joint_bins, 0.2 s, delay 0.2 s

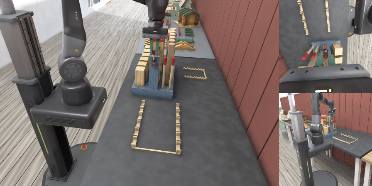R joints -30 14 96 0 70 -58, 419 136 1093, 0 0 -100, -100 4 0, 13. Torso joints 477. Base. Camera 479 -756 1454, -12 82 -56, 99 15 1

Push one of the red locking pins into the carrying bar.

128 130 128 128 127 128 0 128 128 128 128
